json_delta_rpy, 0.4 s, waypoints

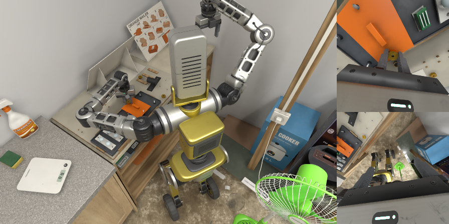R 317 -250 438, 0 0 -100, 0 -100 0, 110. L 434 205 72, 0 0 -100, 30 95 0, 25. Base. Camera -504 320 1088, 58 -23 -78, -43 -90 -6

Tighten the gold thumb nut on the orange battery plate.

{"right": {"position": {"x": -0.3, "y": 0.1, "z": 0.1}}, "left": {"position": {"x": 0.0, "y": 0.0, "z": 1.9}, "rotation": {"roll": -0.1, "pitch": -0.1, "yaw": 56.0}, "grip": 0.34}}
